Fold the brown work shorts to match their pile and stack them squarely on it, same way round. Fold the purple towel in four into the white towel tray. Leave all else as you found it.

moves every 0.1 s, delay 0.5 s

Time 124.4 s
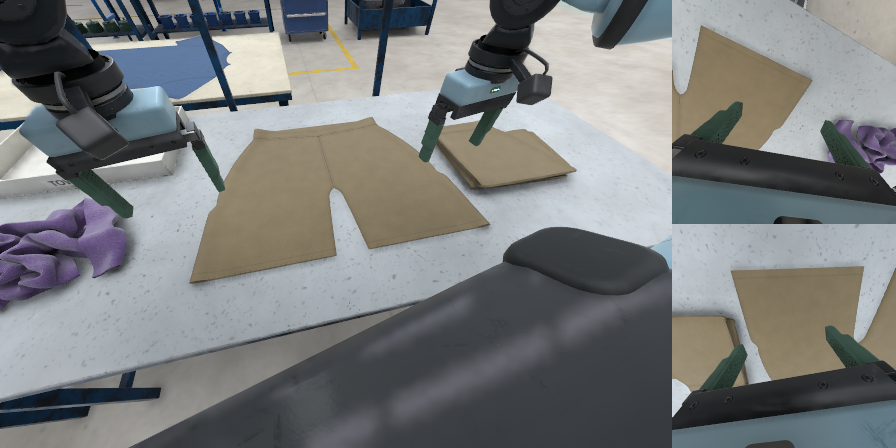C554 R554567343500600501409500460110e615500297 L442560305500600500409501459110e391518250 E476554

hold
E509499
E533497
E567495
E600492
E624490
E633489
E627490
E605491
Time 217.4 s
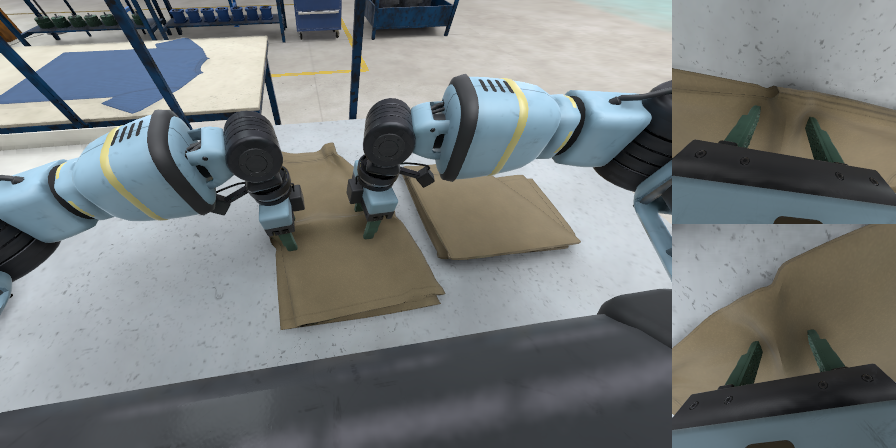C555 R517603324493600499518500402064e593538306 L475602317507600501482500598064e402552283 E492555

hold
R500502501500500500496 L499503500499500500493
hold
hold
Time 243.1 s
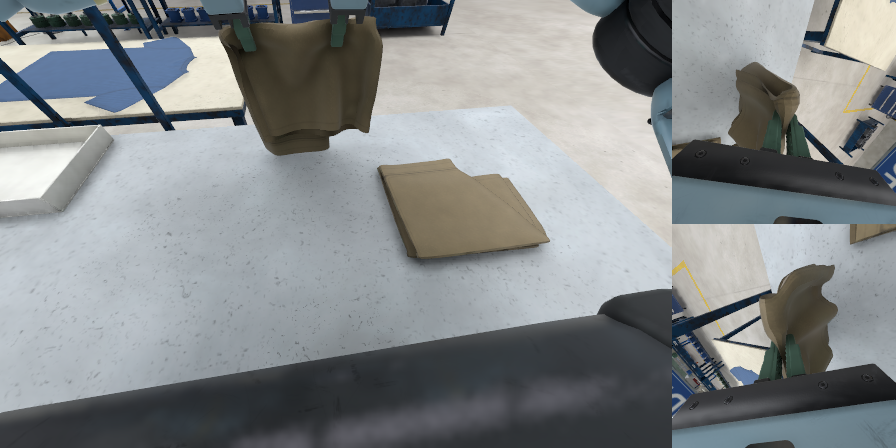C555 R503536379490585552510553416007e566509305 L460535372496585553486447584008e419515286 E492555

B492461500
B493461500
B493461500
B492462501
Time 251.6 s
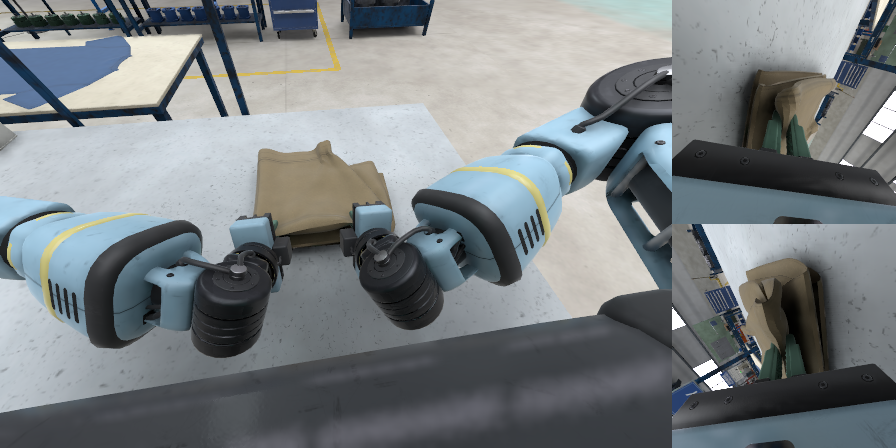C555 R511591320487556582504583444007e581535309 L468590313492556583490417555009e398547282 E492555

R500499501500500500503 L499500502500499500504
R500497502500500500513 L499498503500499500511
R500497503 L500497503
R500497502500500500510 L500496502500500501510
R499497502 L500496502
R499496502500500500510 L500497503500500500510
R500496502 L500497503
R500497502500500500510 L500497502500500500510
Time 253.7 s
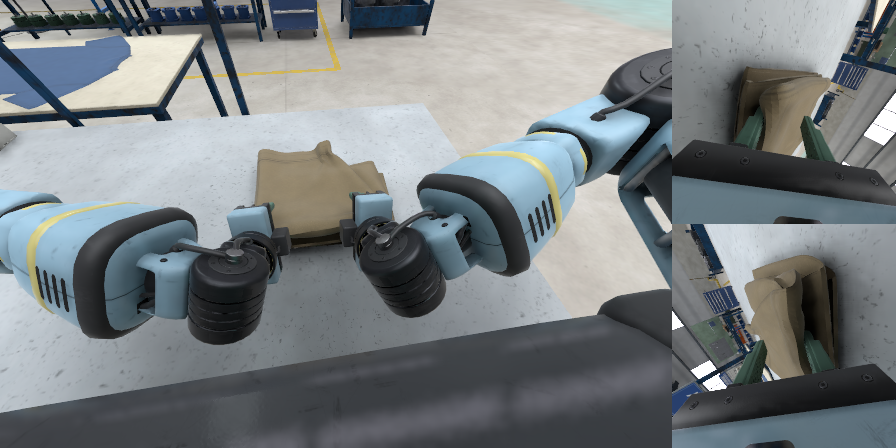C555 R511588321487558581505582442051e582533308 L468587314491558581489418557050e398545281 E492555

R502499485492500499500 L501499485492501500500
R502498487492500499500 L502498487491501499500
R502497489491500498500 L501497488491500499500e499489500
R501492490491499498500 L501492489491500499500e499479500
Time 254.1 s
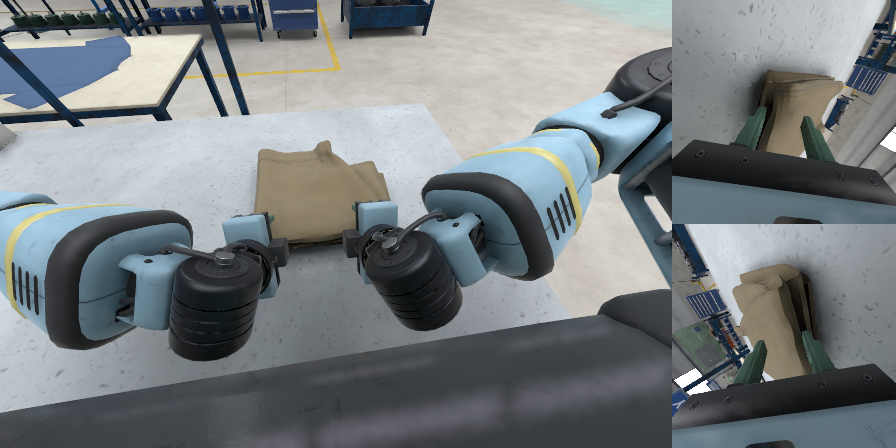C555 R512589313488566574506575434051e583532308 L469588307493567574489426566050e398546281 E492555

R502488490491499498500 L501487489491500499500e499480499
R502485491492500499500 L501484491492500499500
R502484493492500499503 L501483494492500499503
R501483496492499498500 L500483497492500499500
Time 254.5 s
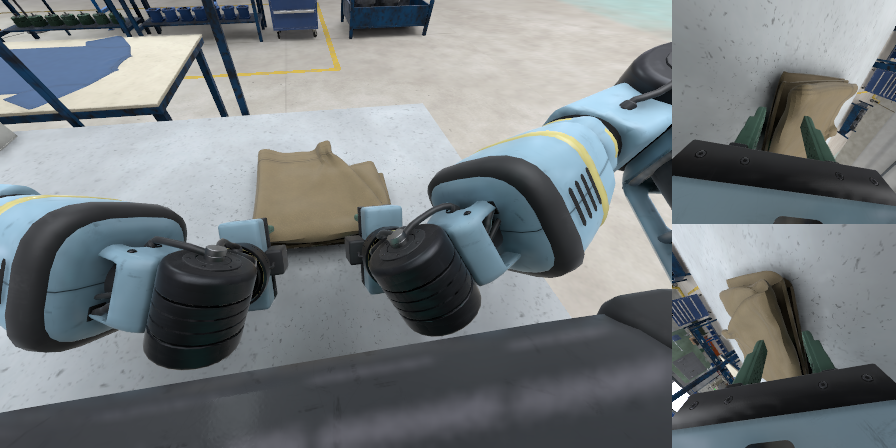C555 R512588307489575565507566425051e583531308 L470587301495576565488435575050e398544282 E492555

R501483498493499498500 L500483499493500499503
R500483499494500499500 L500482499494500500500
R500482499494500499505 L500482499494500500503
R501481500494500499500 L500481500494500499500
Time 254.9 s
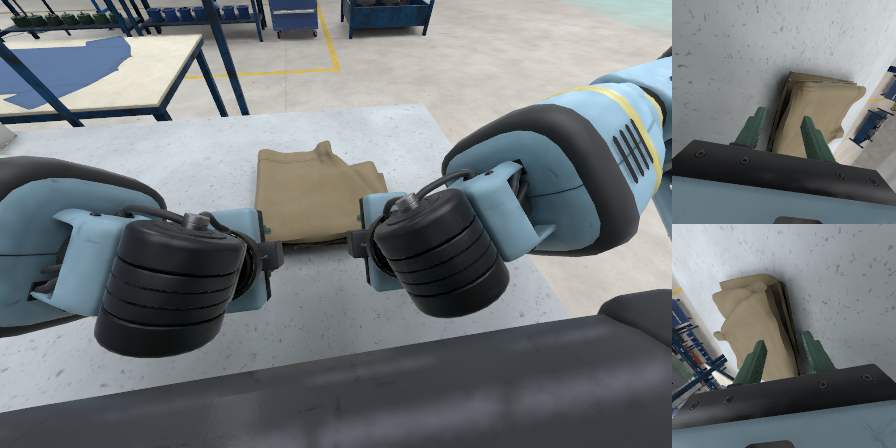C555 R513583303490583554509555417051e586527307 L470582297496583555487445583050e397537281 E492555

R501481500494500499500e503495497 L500481500494500499500e497482495
R500484500495500499500e503489496 L500484500495500500500e498482496
R500489500497500499500 L500488500496500500500e499491498
R500494500 L500494500e498497499
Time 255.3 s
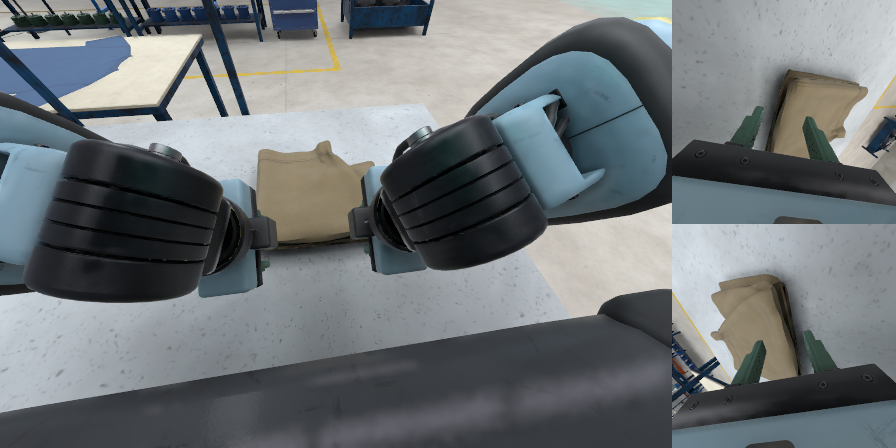C555 R513575302491589545510546412059e589523305 L471574296497589546487454588059e396532280 E492555

R500499500499500500500
R500500500
hold
R501500500500501500503 L499500500500500500503
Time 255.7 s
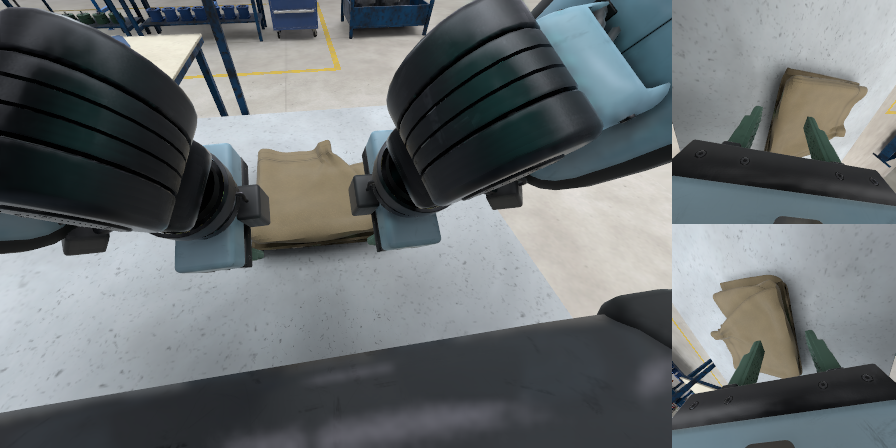C555 R513567302492592538511538408059e590518304 L471566296498592539487462591059e396525279 E492555

R505499503500503501500 L494499501499497499500
R511498506499507501503 L488498503499493498503
R517497508497511502500 L482498504498489497500
R521496510496513503504 L478497505497486497503
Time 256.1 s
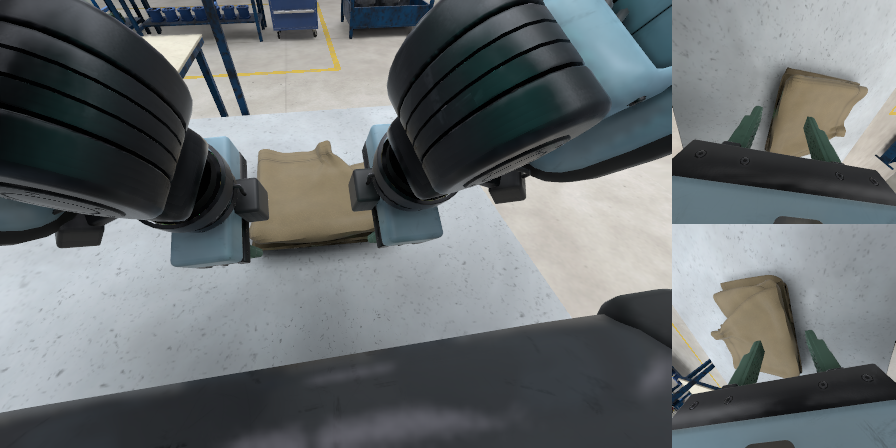C555 R513566302492593536511537408059e591517303 L471565296498593537486463592059e395525278 E492555

R523496512496514503500 L476496506497485496500
R523497512496515503503 L475496506497485496504
R522496511496515503500 L475496505497485496500
R522496511496515503503 L475496505497485497503
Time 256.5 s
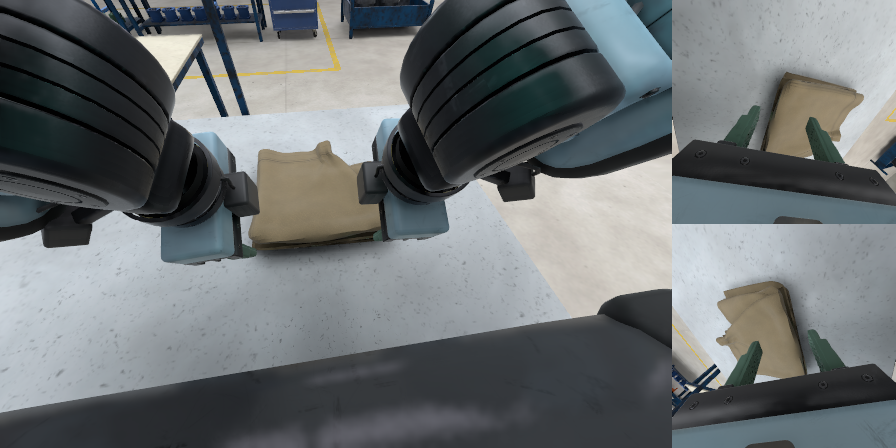C555 R516566303493593536504536407065e593518302 L467565296498593536479464591065e393525277 E492555

R523496511496515503500 L475496505497485497500
R523496512496515503504 L475497506497485496503
R522496511496515502500e515500489 L476497506497486496500
R522496511496515502503 L476496505497486497504e486498484
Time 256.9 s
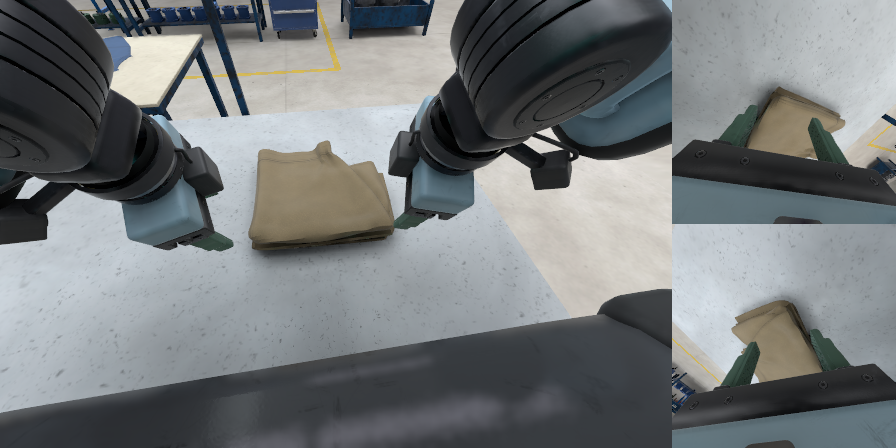C555 R526564308496595531481530406072e603520299 L456563299496595531458470586072e385527271 E492555

R522495511497514503500 L476496505497485497500e487500485
R523496512497514503503 L476496506497485496503e489502486
R523496512496515503500 L475497506497485496500e489504486
R522496511496515503504 L475496505497485496503e490502486
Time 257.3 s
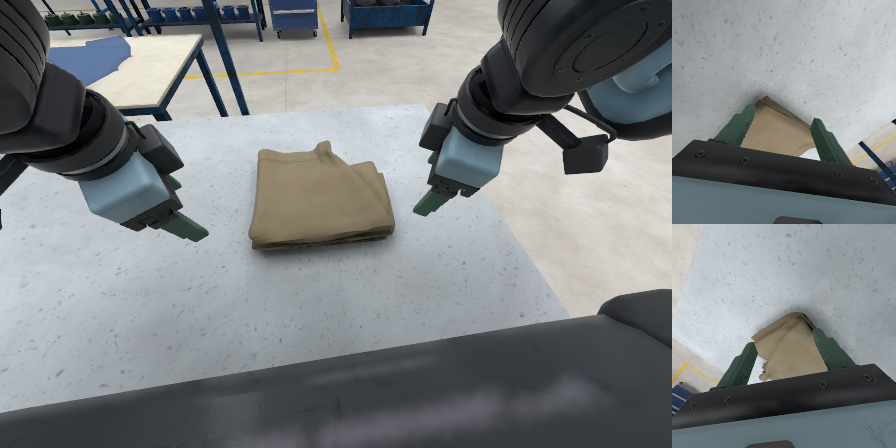C555 R536562313498597526459523411079e611522294 L445562301495597525438477575078e378528265 E492555

R522496511496515503500 L475497505497485497500e491501487
R522496511496514502500 L477496505497486497500
R517497508497511502500 L482497504498489497500
R511498506498508501500 L487498503499493498500
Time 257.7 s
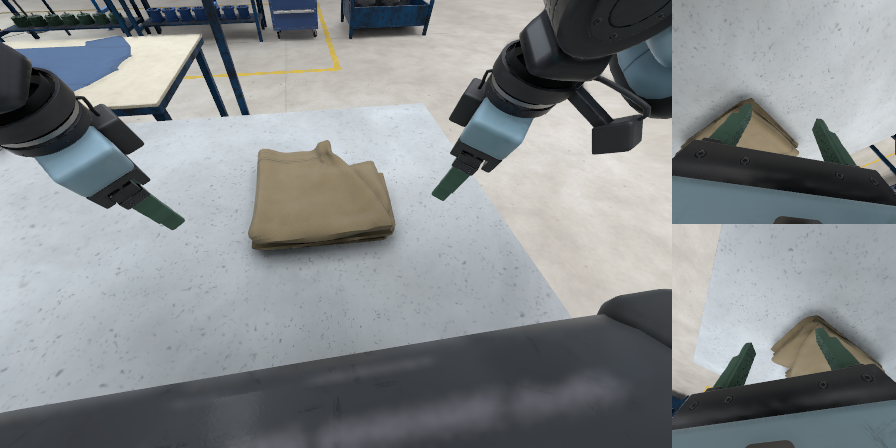C555 R546560318499598521440516422085e618523289 L435560303496598520422485560085e373529258 E492555

R506499503 L493499502499496499500
R502500501500501500500 L498500501500499500503
hold
hold
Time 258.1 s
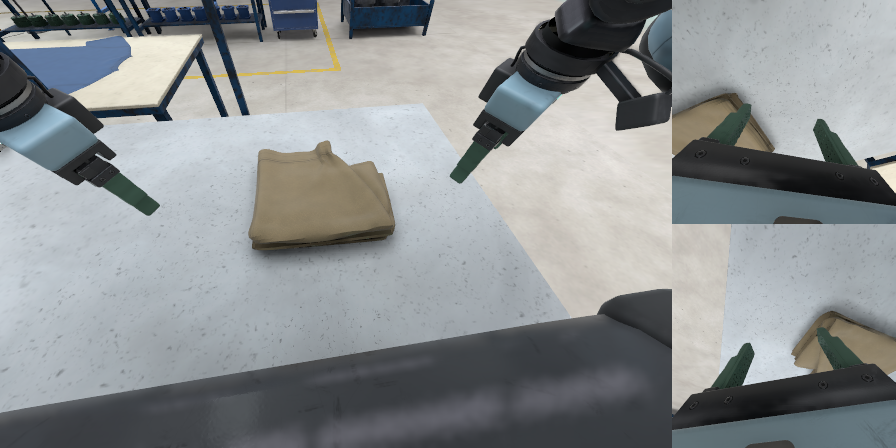C555 R556559323498599515424508436089e623524285 L424559305498599515410492542088e369529253 E492555

hold
hold
hold
B500502500
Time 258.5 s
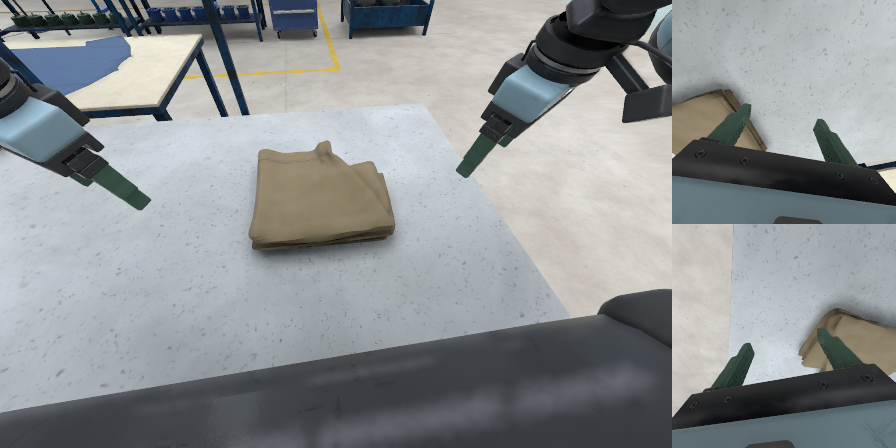C555 R558558324498599514421507440089e624525283 L422558306498599514408493538091e368530251 E492555

B500503500
B500505500
B500506500
B500508500
B500509500
B500511500
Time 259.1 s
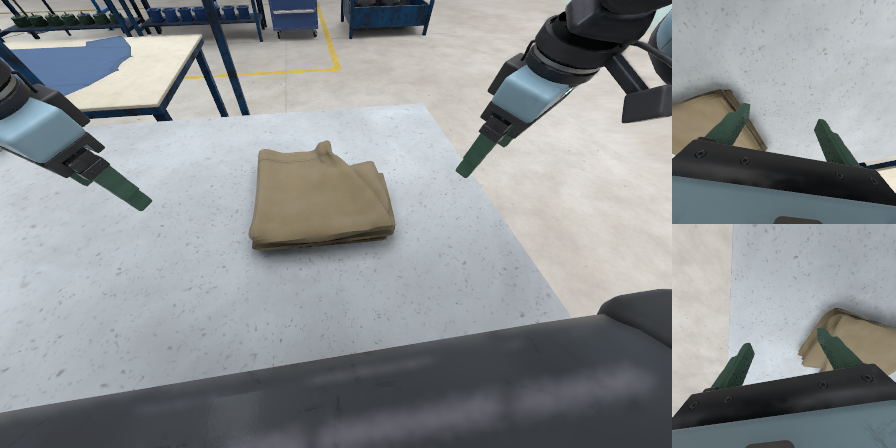C555 R558559324498599514421507440089e624525283 L422558306498599514408493538091e368530251 E492555

B500512500
B500514500
B500515499
B501517499
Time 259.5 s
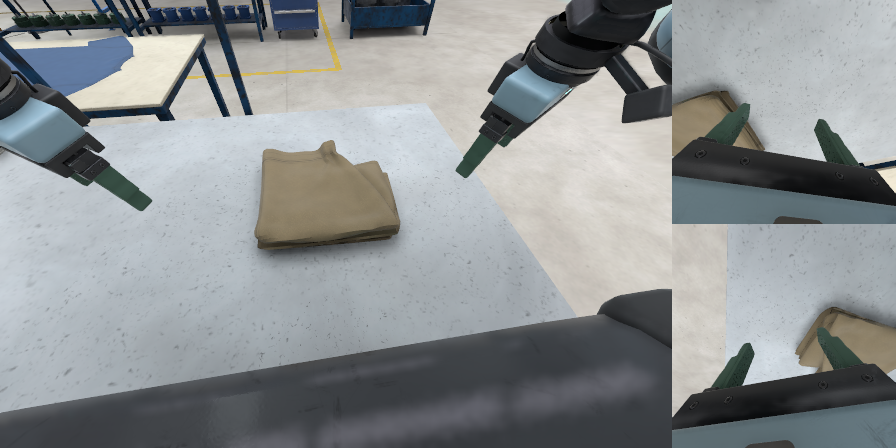C555 R558558324498599514421507440089e624525283 L422558306498599514408493538091e368530251 E492555

B501518500
B500520500
B500521500
B500522500
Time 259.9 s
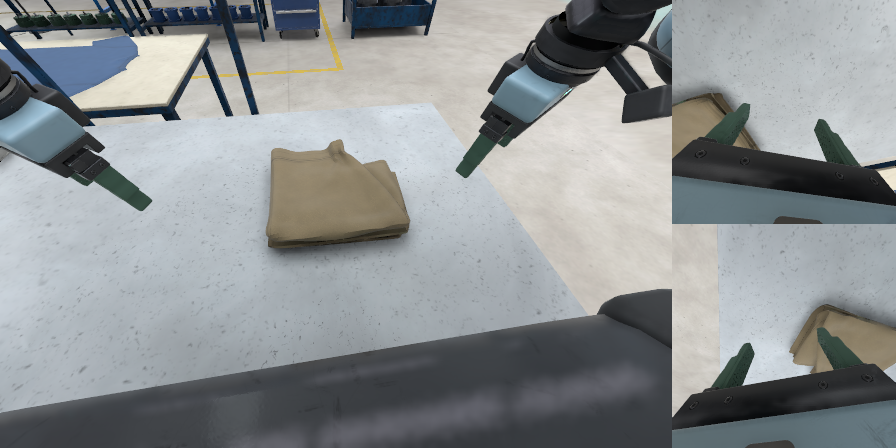C555 R558558324498599514421507440089e625525284 L422558306498599514408493538091e369530251 E492555

B500523500
B500525499
B500526499
B500527499
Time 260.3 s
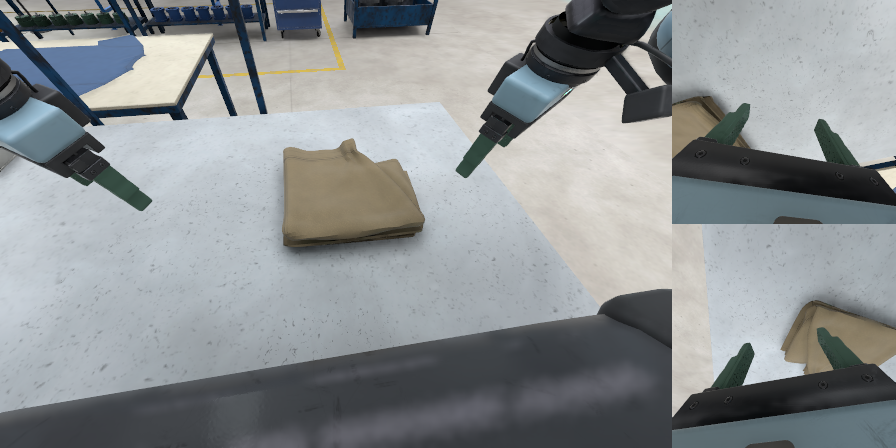C555 R558559324498599514421507440089e625524283 L422558306498599514408493538091e369530251 E492555

B501529500
B501530500
L499500500 B500531500
B500531499
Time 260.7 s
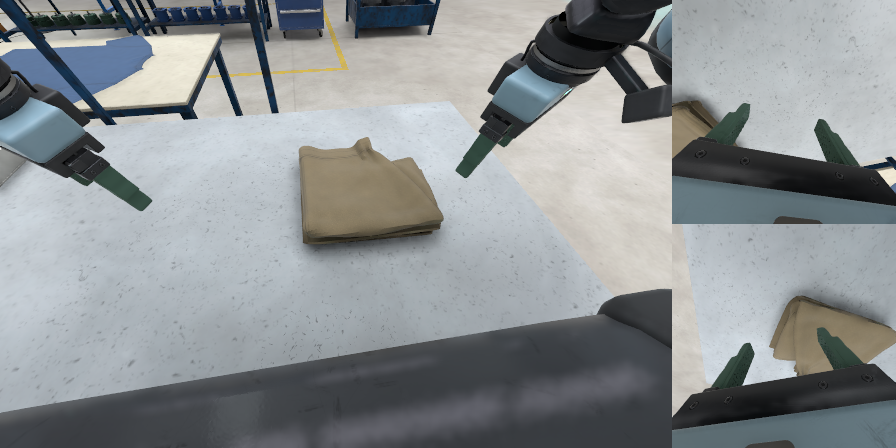C555 R558558324498599514421507440089e625525284 L422558306498599514408493538091e369530251 E492555

B500532499
B500534499
B501535500
B501535500
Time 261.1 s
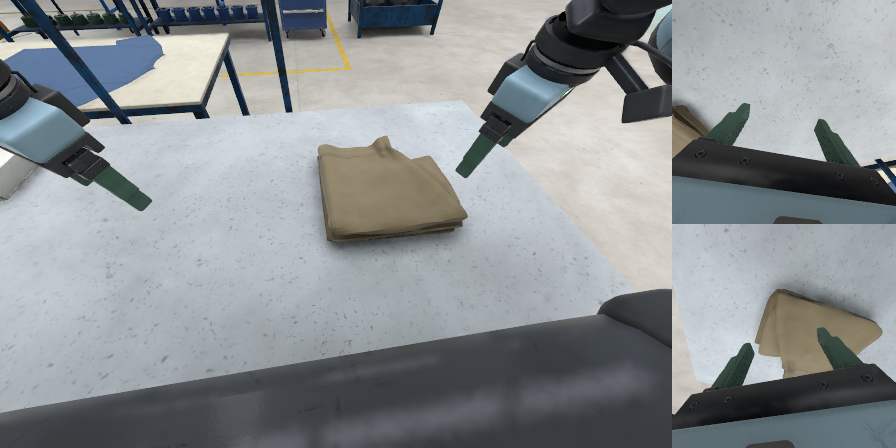C555 R558558324498599514421507440089e626524283 L422558306498599514408493538091e370530251 E492555

B500536500
B500537499
B500538499
B501538499
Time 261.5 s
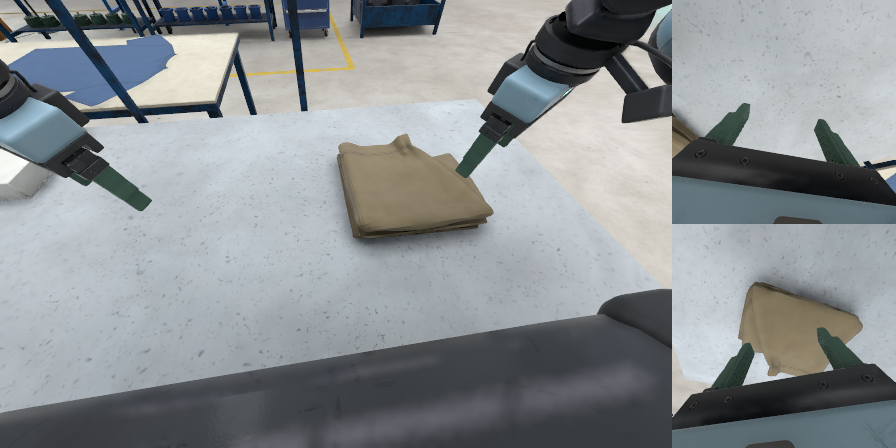C555 R558558324498599514421507439089e626525284 L422558306498599514408493538091e370530251 E492555

B501539500
B500539500
B500540499
B500540499
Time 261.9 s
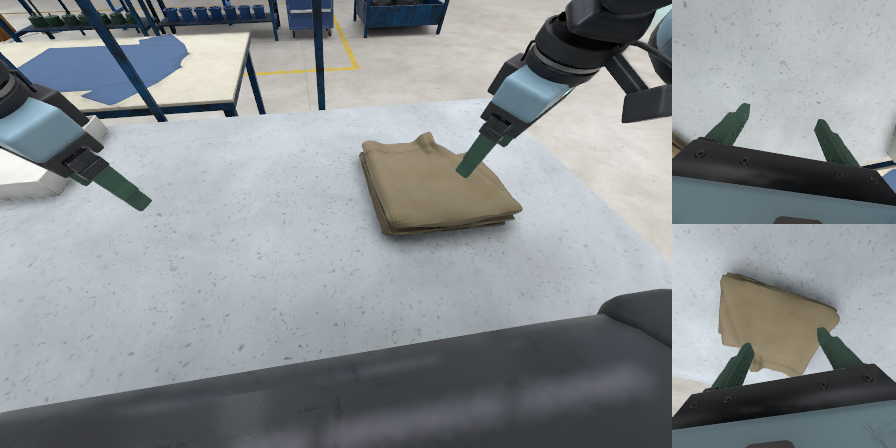C555 R558558324498599514421507440089e626525284 L422558306498599514408493538091e370530251 E492555

B501540499
B501540500
B500541500
B500541499
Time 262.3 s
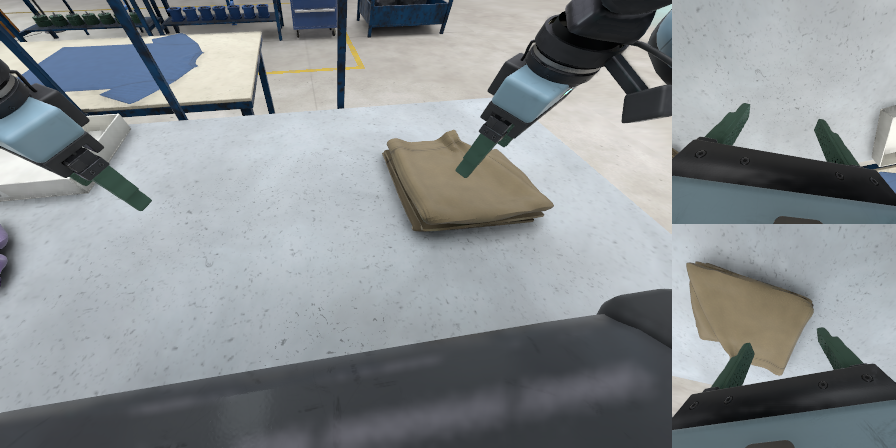C555 R558558324498599514421507440089e626524284 L422558306498599514408493538091e370530251 E492555

B500542499
B501541499
B501541500
B501541500
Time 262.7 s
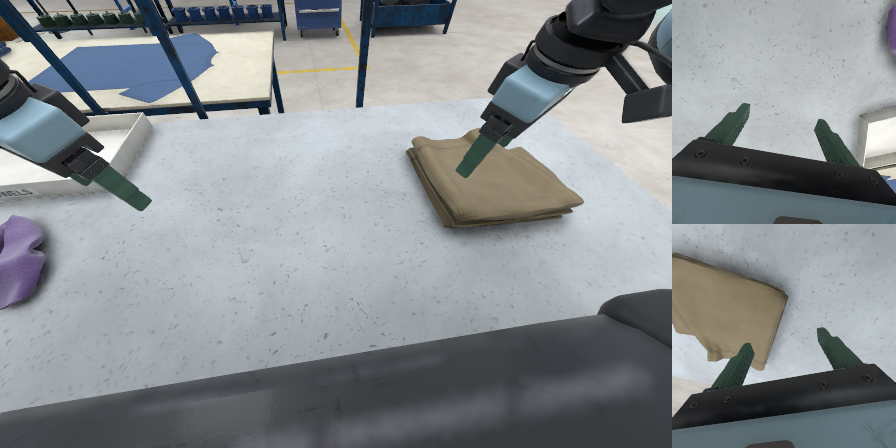C555 R558558324498599514421507440089e626524283 L422558306498599514408493538091e370530251 E492555

B500541499
B500541499
B500541499
B500540500
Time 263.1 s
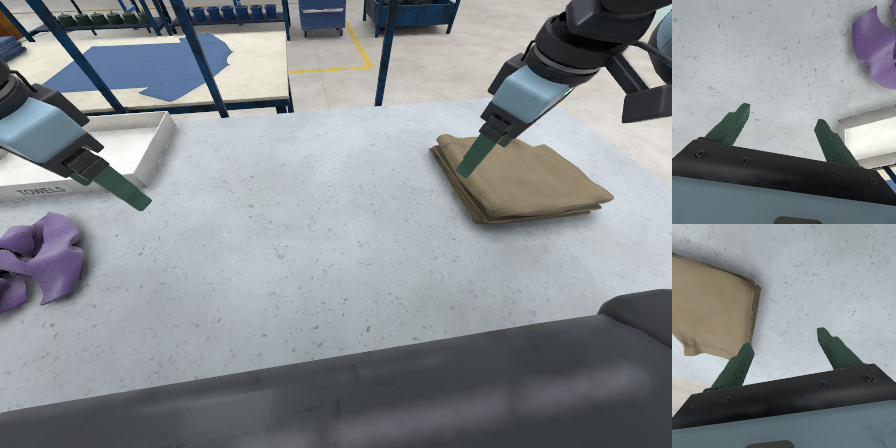C555 R558558324498599514421507440089e626525284 L422558306498599514408493538091e370530251 E492555

B501540499
B501539499
B500539499
B500538500
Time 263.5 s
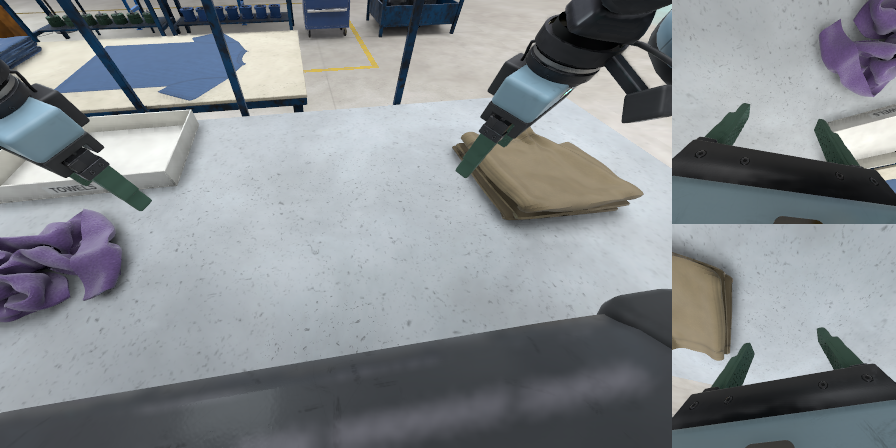C555 R558558324498599514421507440089e626525284 L422558306498599514408493538091e370530251 E492555

B500538500
B501537500
B501536499
B500535499
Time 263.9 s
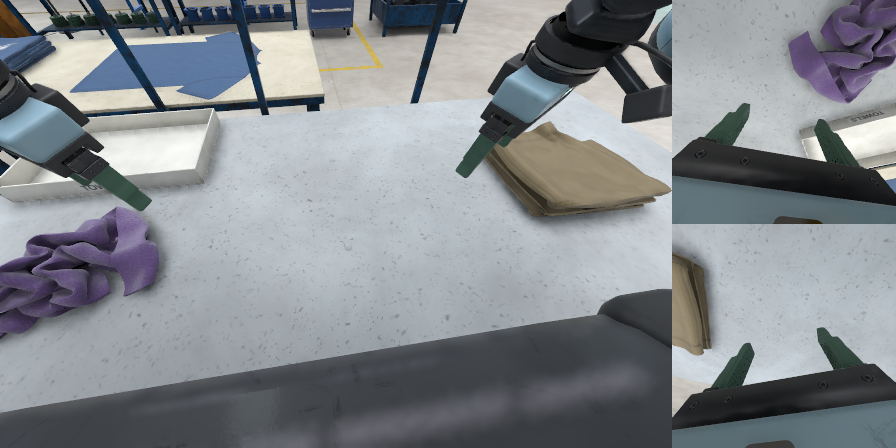C555 R558558324498599514421507440089e626524284 L422558306498599514408493538091e370530251 E492555

B500535499
B500534500
B500533500
B501532500
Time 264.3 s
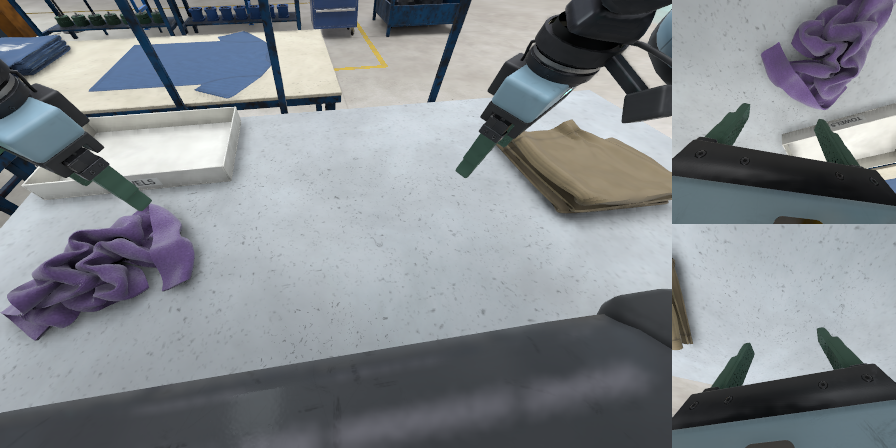C555 R558558324498599514421507440089e626525284 L422558306498599514408493538091e370530251 E492555

B501531499
B500530499
B500528499
B500527500
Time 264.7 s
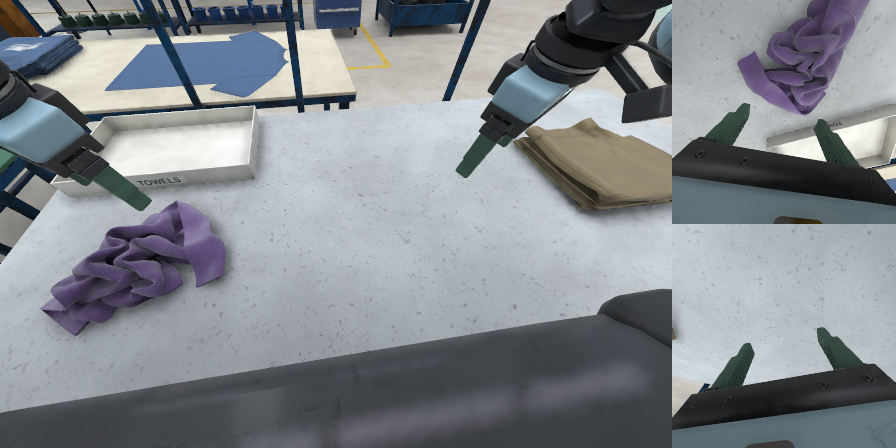C555 R558558324498599514421507440089e626525284 L422558306498599514408493538091e370530251 E492555

B500526500
B500526500
B501524499
B501523499
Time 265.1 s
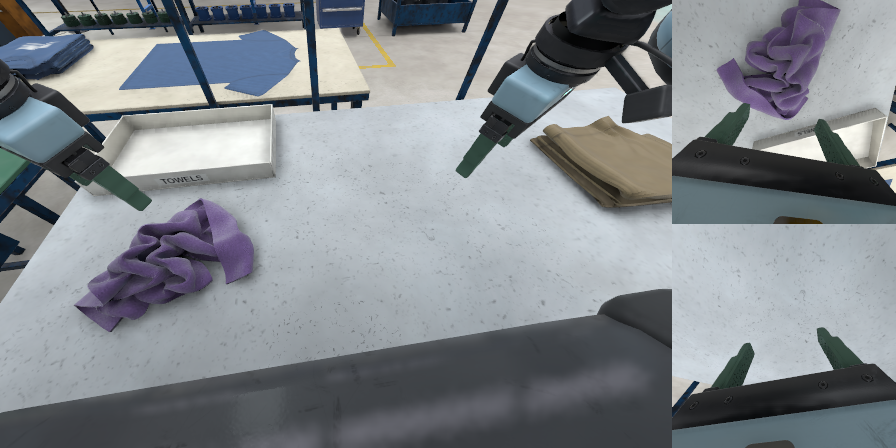C555 R558558324498599514421507440089e626524284 L422558306498599514408493538091e369530251 E492555

B500521500
B500520500
B500518500
B500517500
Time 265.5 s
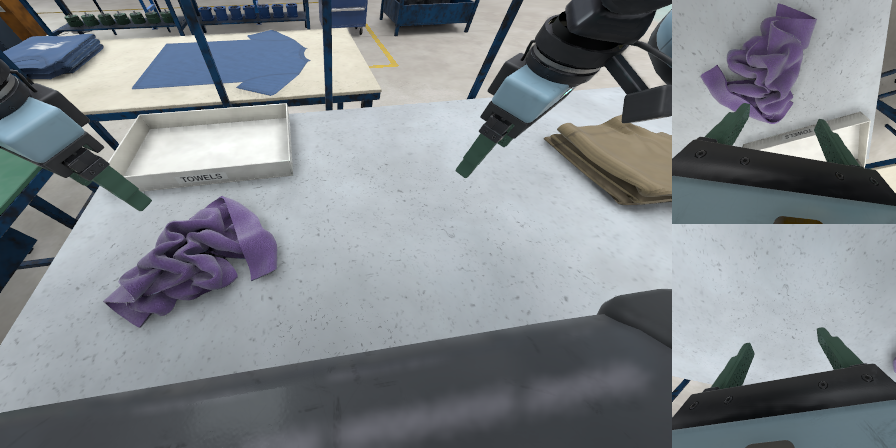C555 R558558324498599514421507440089e626525284 L422558306498599514408493538091e369530251 E492555

B500516500
B500515500
B500513500
B500511499
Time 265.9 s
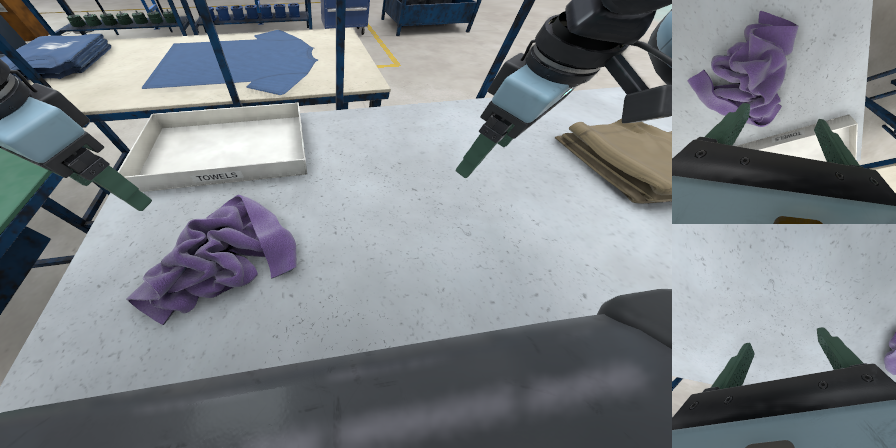C555 R558558324498599514421507440089e625525284 L422558306498599514408493538091e369530251 E492555

B500509499
B500508500
B500507500
B500505500
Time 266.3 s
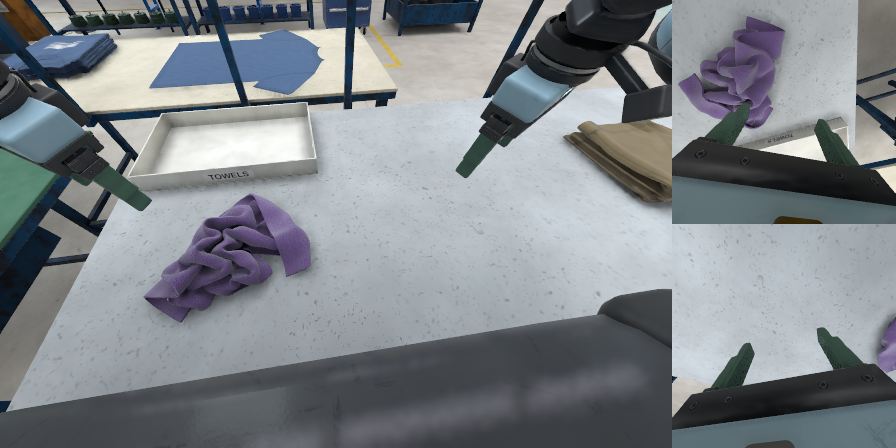C555 R558558324498599514421507440089e625525284 L422558306498599514408493538091e369530251 E492555

B500503500
hold
hold
hold
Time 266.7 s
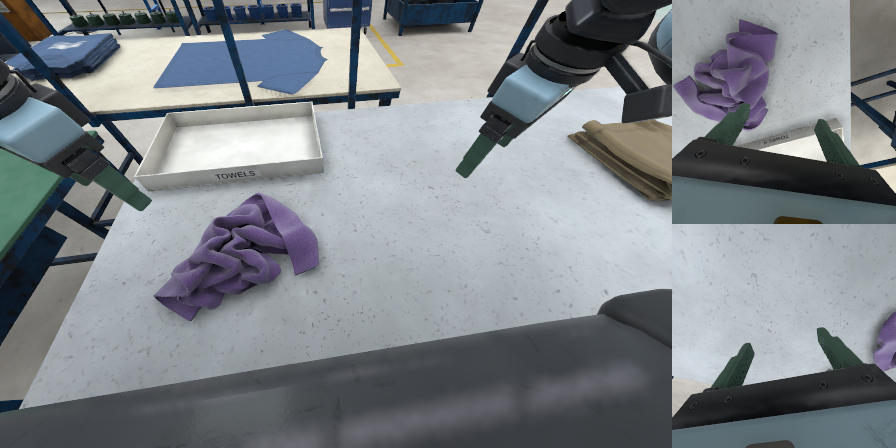C555 R558558324498599514421507440089e624525283 L422558306498599514408493538091e368530251 E492555

hold
E502500
E517499
E545498
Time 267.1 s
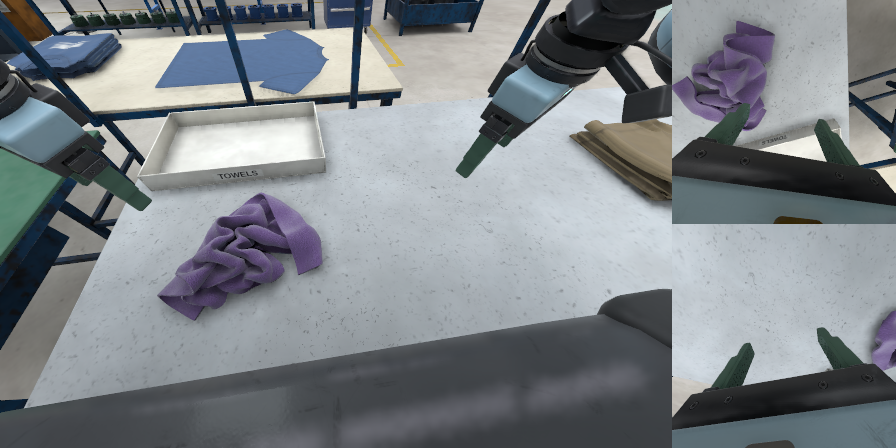C555 R558558324498599514421507440089e624525283 L422558306498599514408493538091e368530251 E492555

E575497
E593497
E591497
E567498
hold
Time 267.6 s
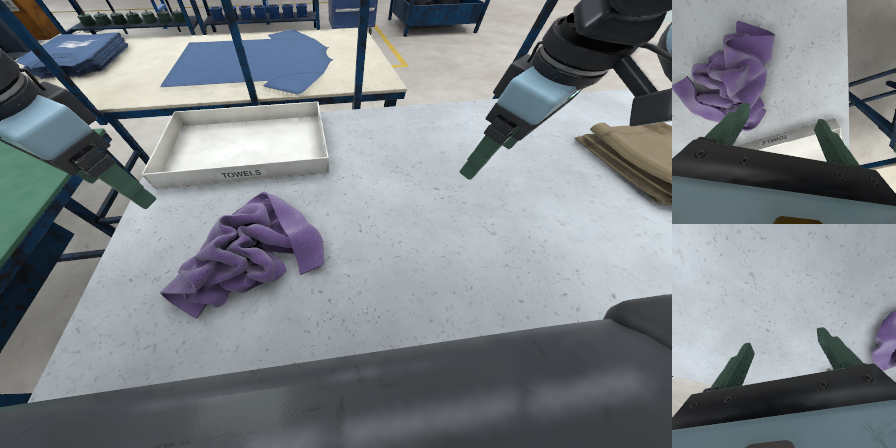C555 R561558322499599514419507442089e626525279 L424558308499599514409493541091e369530255 E494555

hold
hold
hold
hold
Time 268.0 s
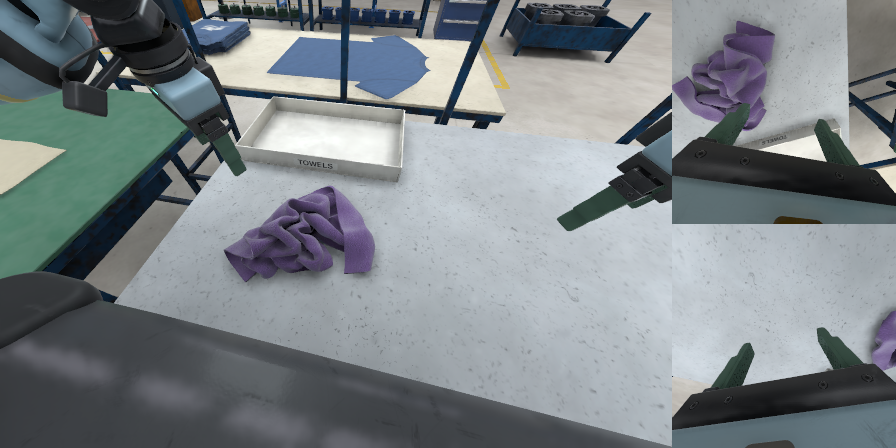C554 R589559293504599513403507476089e634525230 L456558330504599514430493571091e385530301 E515554

hold
R499500500 L500500500500500500497
R492500501500501500500 L502500502500501500500
R484501502499502500495 L504501503499502500500
R476502504499502501500 L506503505499503501496
R470502504499503501497 L508504506499503501492
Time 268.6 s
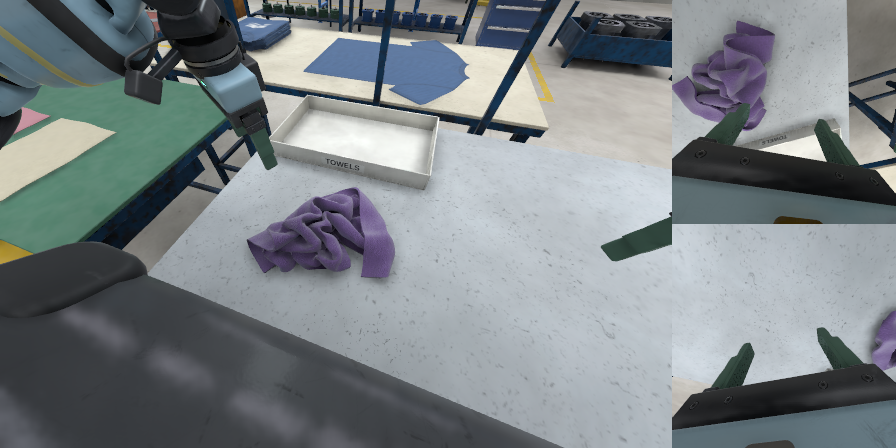C554 R594559285505599513402507484089e633525219 L465559334505599513437493577091e392530311 E520554

R468503504499504501500 L509504507498504501500
R467504504498504501496 L509505507498504501496
R468505504498503502500e488494523 L509506507499504501500
R469505504499503502496e487492521 L510507506499504501497
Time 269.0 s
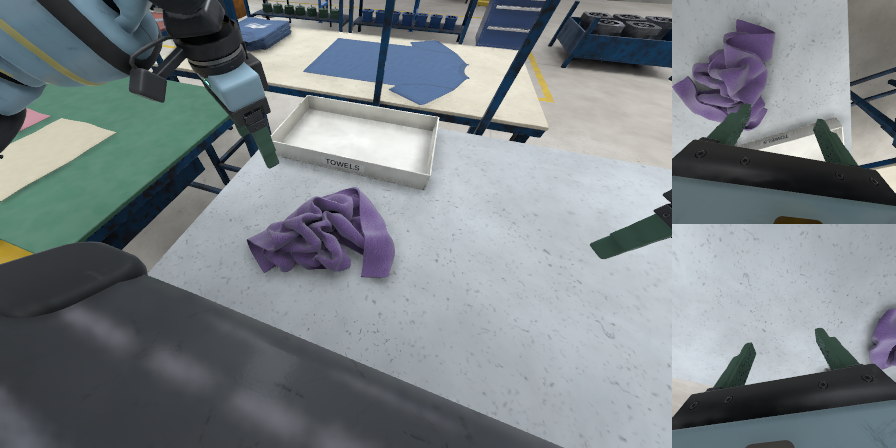C554 R589559286505599512401507486084e632524221 L466559335505599512438494578084e393530311 E520554

R469505504499504501500 L510507506499504501500
R469506504499504501496 L510508507499504501496
R470507504499504501500 L510509507498503501500
R470508504498503502496 L510509506498503501496
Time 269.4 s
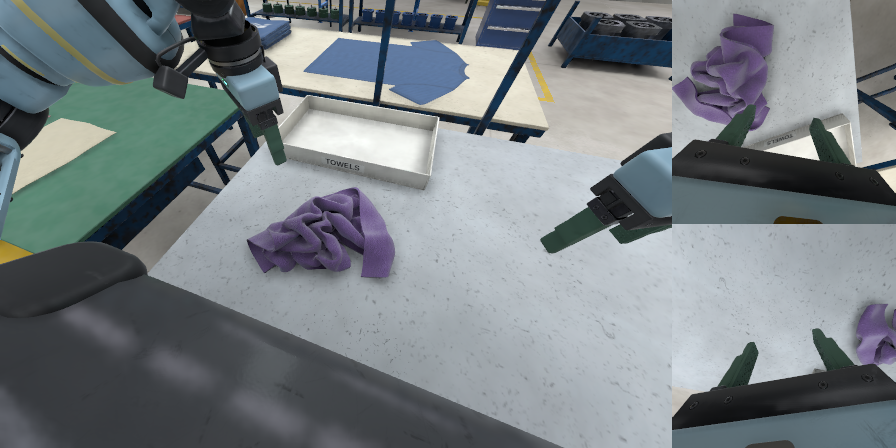C554 R575560288504599509401505491077e628522232 L470561338504599510443494582076e397531314 E520554

R470508504498503502500 L510509506499504501500
R471508504499503501497 L511509506499504501496
R471508503499504501500 L511510506499504501500
R471509503499504502497 L511511506499504501496
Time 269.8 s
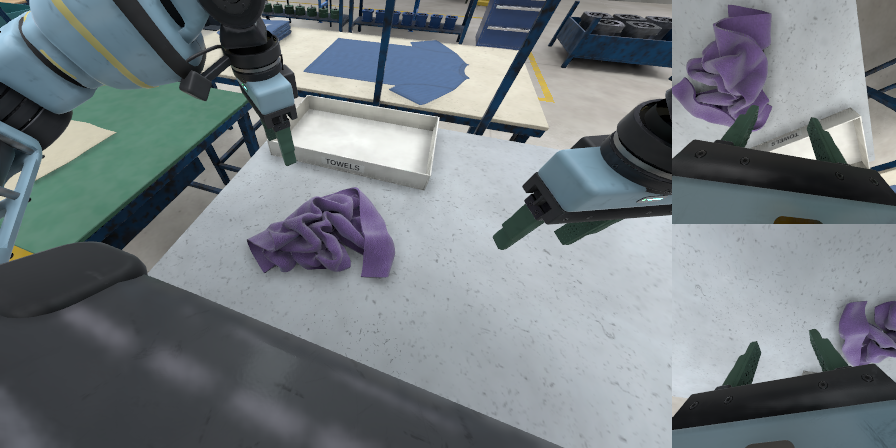C554 R562563290504600507400504497069e622520241 L474564341503600507448495585069e402532316 E520554

R471510504499503501500e480500519 L511511507498503500500
R471510504499502501497e479498518 L512511506499503500497
R472511503499502501500 L511513506499503500500
R473514503499502501500 L512514506499503500496
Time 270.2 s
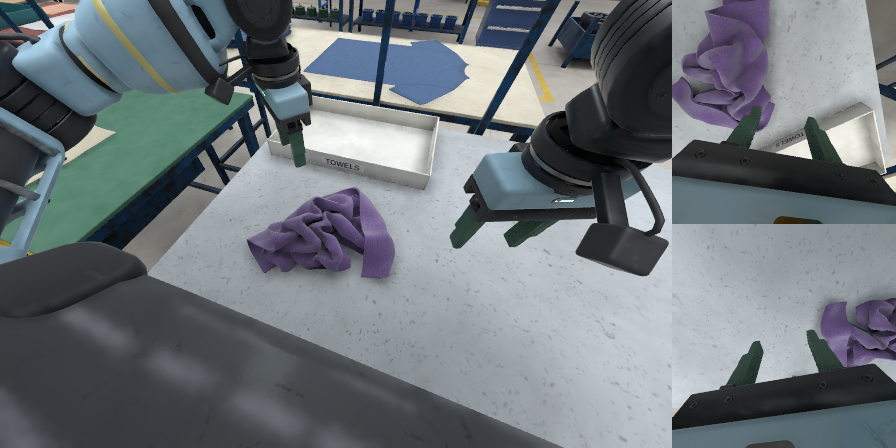C554 R549566292502600505400502502062e614520251 L479568343502600505453496588061e407533318 E520554

R473516503499502501500 L512517506499503501500
R473517503499502501495 L513517506499503501497
R474519503499503501500 L513518506499503500500
R475519503 L512518505
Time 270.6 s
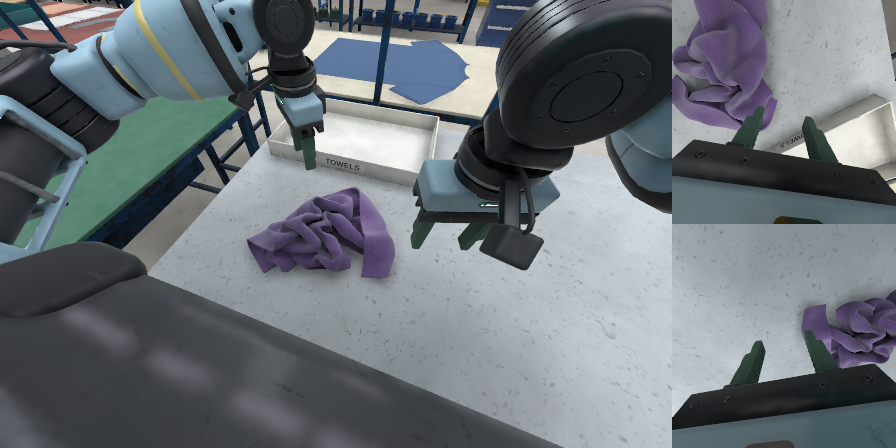C554 R536570294501600503400501507056e605520260 L484573346501600503458498591054e412535320 E520554

R480515502499501501500 L510515504500502500500e510503502
R486510501499501500500 L507510503
R493505500500501500500 L504504502500501500500
L501502500500501500497
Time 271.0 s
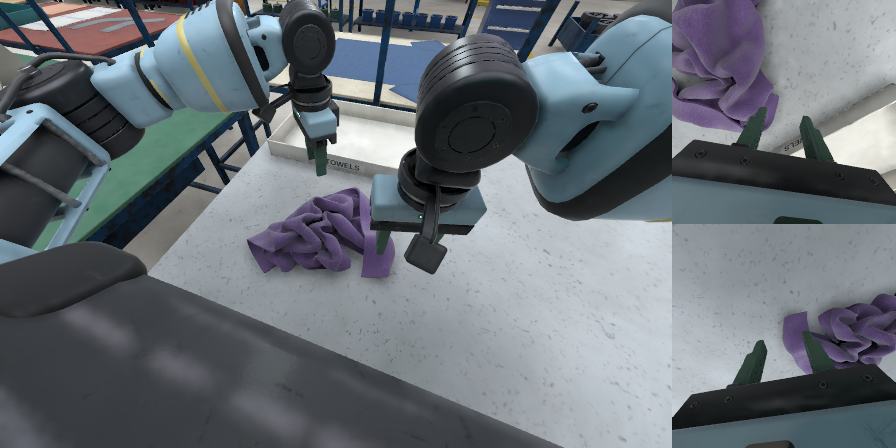C554 R524578295501600501401501510051e596522267 L489581349500600501462499592047e418538322 E520554

L500500500500500500500
hold
hold
hold
